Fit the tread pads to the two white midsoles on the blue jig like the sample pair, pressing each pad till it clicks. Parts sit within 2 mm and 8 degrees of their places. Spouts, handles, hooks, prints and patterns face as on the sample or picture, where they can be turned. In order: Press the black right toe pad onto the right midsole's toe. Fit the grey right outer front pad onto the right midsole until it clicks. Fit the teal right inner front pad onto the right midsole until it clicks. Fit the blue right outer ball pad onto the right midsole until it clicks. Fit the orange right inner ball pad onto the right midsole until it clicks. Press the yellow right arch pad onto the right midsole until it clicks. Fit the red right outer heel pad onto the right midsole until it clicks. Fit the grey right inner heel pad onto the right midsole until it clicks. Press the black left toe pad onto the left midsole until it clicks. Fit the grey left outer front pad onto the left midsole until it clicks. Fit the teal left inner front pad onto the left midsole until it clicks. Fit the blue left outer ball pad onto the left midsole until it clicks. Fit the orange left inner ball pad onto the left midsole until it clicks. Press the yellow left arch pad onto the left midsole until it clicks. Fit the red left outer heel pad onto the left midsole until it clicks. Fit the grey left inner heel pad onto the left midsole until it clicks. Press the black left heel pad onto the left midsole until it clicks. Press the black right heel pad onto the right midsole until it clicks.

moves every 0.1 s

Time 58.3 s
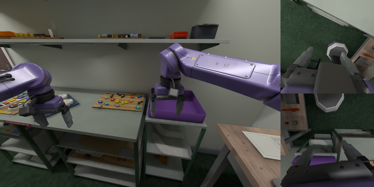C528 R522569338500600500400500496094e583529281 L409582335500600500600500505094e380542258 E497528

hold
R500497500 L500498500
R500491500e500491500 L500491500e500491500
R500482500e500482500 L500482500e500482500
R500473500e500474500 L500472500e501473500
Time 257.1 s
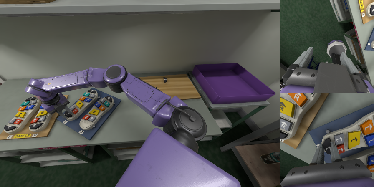C548 R390634331499600501562500578024e473569334 L360575230500600501558500581094e402536160 E446548

R501500501499500498510
R501500501499500499506
hold
hold
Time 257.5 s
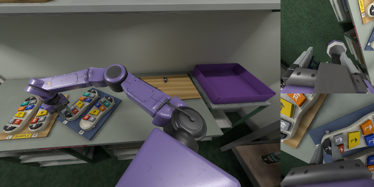C549 R390634331500600500562500578030e474568334 L360575230500600500558500581094e403536159 E446548

hold
R500496500
R501491500
R504482502
R510475505500501500500
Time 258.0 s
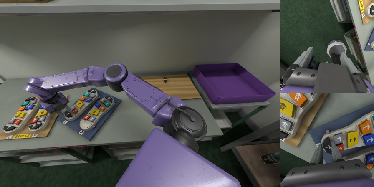C549 R391632331500600500562500578030e474567334 L360575230500600500558500581094e403536159 E446548

R525477513500504500500
R542484522500507500509e540489535
R559492532500509500500e555492544
R570497538500511499500e567497545
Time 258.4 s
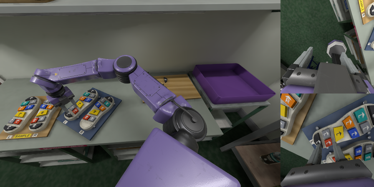C549 R399626335500600500566500576039e485563344 L360575230500600501558499581094e403536160 E446548

R576498541500512499500e575498541
R579500541500513499500e577500534
R579500541500513499500e579500526
R579500541500512499500
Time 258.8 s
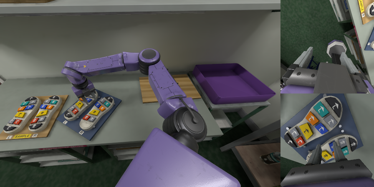C549 R426625350499600501576500565039e509563356 L360575230500600500558500581094e403536159 E446548

R579501542499512499500
R579500542499512499500
R580501542499513499500
R580500541500513499500
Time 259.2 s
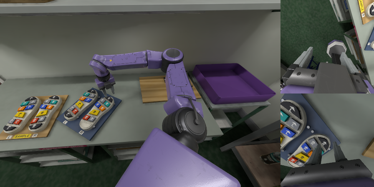C549 R451625364499600500584500554039e535564358 L360575230500600500558500581094e403536159 E446548

R580501541500513499500
R579501541500513499500
R579501542500513499500
R579501542500512499500
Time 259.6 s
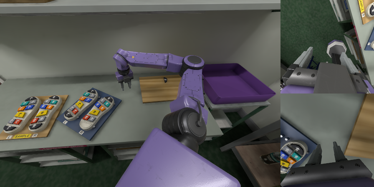C549 R476625377499600500591501541039e557571353 L360575230500600501558500581094e402536159 E446548

R579501542500512499500
R579501542500512499500
R579500542500513499500
R580500543500513499500
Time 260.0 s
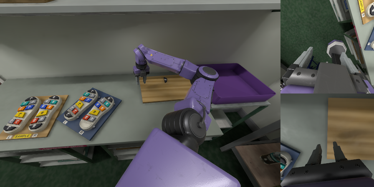C549 R501625390499600500596501529039e572580345 L360575230500600501558500581094e402536159 E446548

R580501543500513499500
R580501543500513499500e518506484
R578501541500512499500
R575502539500512499500
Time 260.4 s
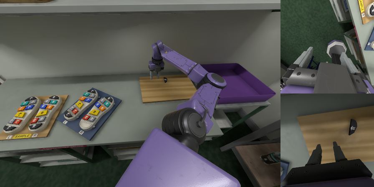C549 R526625404499600499599501515039e578583339 L360575230500600500558500581094e402536159 E446548

R566508534501510499500
R556515529501509499500
R541520522501506499500
R528521515500504499500
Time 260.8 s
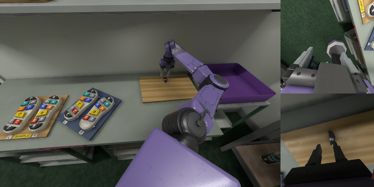C549 R545629414499600500600501504039e580584338 L360575230500600501558500581094e402536159 E446548

R515519508
R507515504501501499500
R502510501501501499500
hold
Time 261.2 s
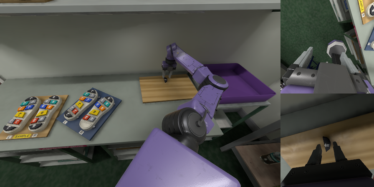C549 R549634416500600500600500502039e580584338 L360575230500600500558500581094e403536159 E446548

R500502500
hold
hold
R500504500
R501508500
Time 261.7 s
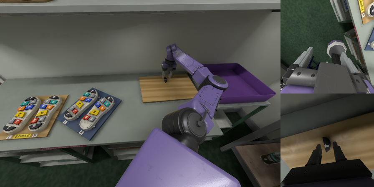C549 R549635416500600500600500502039e580585338 L360575230500600500558500581094e403536159 E446548

R501512499
R501514500
R500512500
R500509500
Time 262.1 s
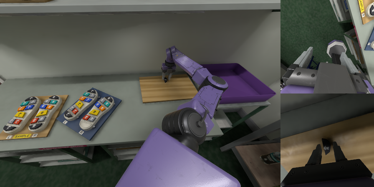C549 R549639416500600500600500502039e580585338 L360575230500600500558500581094e403536159 E446548

hold
hold
hold
R500500500500500500491
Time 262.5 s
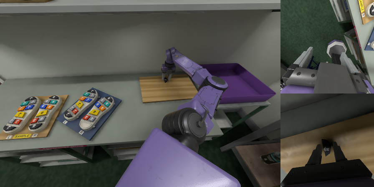C549 R549640416500600500600500502039e580586338 L360575230500600500558500581094e403536159 E446548

hold
hold
hold
R500500500500500500470
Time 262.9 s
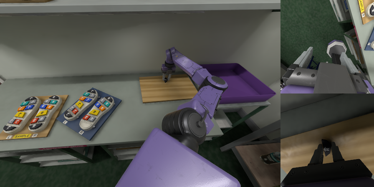C549 R549640416500600500600500502030e580586338 L360575230500600500558500581094e403536159 E446548

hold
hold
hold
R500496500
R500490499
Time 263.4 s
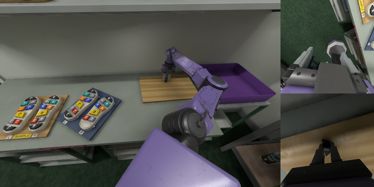C549 R549640416500600500600500502023e579585338 L360575230500600500558500581094e403536159 E446548

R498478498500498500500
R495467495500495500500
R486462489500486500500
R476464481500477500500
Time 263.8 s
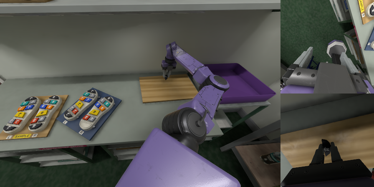C549 R547630414500600501599500511024e580584337 L360575230500600500558500581094e402536159 E446548

R466475474499467500500
R460486468499461500500
R457494466499457500500
R456498464499456500500
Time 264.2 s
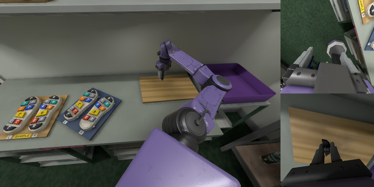C549 R534625404501600501586499551023e581583336 L360575230500600500558500581094e403536159 E446548

R455500464499455500500
R455500464499455500500
R454500464500455501500
R455500464500455501500
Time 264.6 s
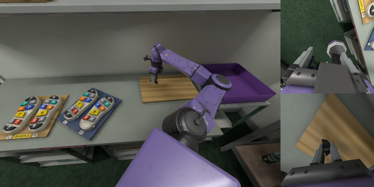C549 R520625393501600501551499586023e581583337 L360575230500600500558500581094e403536159 E446548

R455500464500456501500
R455500464499456500500
R455500464499456500500
R455500464499456500500
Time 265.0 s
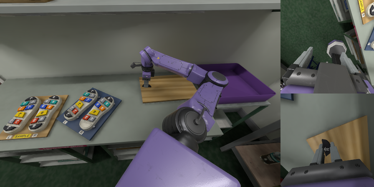C549 R505625381500600500503500600023e578581340 L360575230500600500558500581094e403536159 E446548

R455500465500455500500
R455500464500456500500
R455500464500456501500
R455500464499456501500
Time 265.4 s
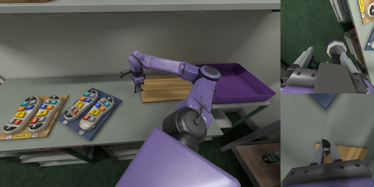C549 R490625370500600501455499589023e572578345 L360575230500600500558500581094e403536159 E446548

R455500464499455501500
R456500465499455500500
R456500465500456500500
R456500465500456500500
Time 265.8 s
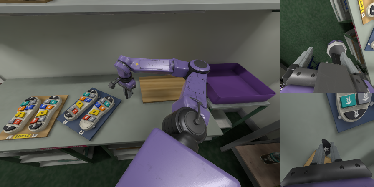C549 R476625358500600500417500556023e561574352 L360575230500600500558500581094e403536159 E446548

R455500464500456501500
R455499464500456501500
R455499464499456501500e452488512
R455499465499456500500e449489510
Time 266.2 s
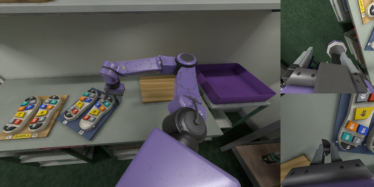C549 R463625348500600501401500516023e547569357 L360575230500600500558500581094e403535159 E446548

R455500465499456500500e449492508
R455500465500455501500
R455500464500456501500
R455500464500456501500
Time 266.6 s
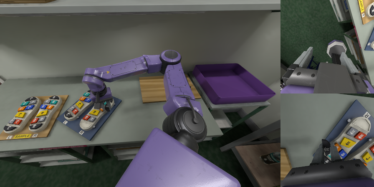C549 R447625335500600500408500460023e530566359 L360576230500600500558500581094e402536159 E446548

R455499464500456501500
R455500465500456500500
R456500466500456500500
R458500467500458500500
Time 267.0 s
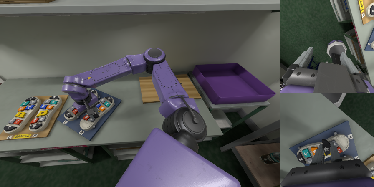C549 R433626324501600500438501421023e512562356 L360576230500600500558500581094e403536159 E446548

R463500470500463501500
R469500475499469501500
R477503482499477501500
R484506488500485501500
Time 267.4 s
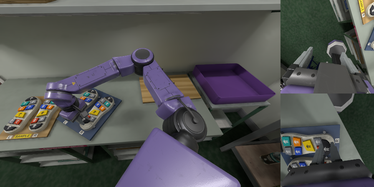C549 R423626316500600500468500405023e499561351 L360576230500600500558500581094e403536159 E446548

R491509494500492501500
R496510497500496500500
R499508499
R500506500
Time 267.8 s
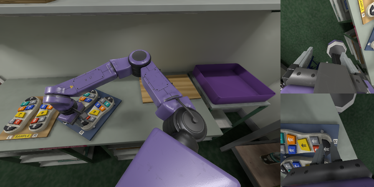C549 R421629315500600500474500404023e496562350 L360576230500600500558500581094e403536159 E446548

R500504501
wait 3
R501500500
hold
hold
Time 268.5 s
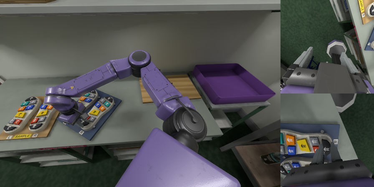C549 R421630315500600500473500404023e496562350 L360576230500600500558500581094e403536159 E446548

hold
R501501500
R503502500500501500500
R503503500e502506502
R503505500
